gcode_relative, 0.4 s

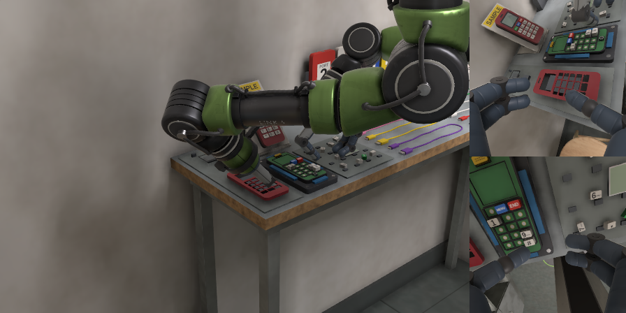R 365 38 40, 0 1 -100, -20 -98 0, 40, tips 0 -29 130, 12 28 131, -12 28 131. L 396 221 84, 55 -66 -52, -80 -24 -54, 40, tips 0 29 130, 12 -28 131, -12 -28 131. Base. Camera -349 811 534, 72 -54 -42, -61 -79 -3

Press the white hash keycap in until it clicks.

T1 G91 G1 X-0.1 Y-2.8 Z-13.3 A-0.3 B-0.3 C0.0 S39.8
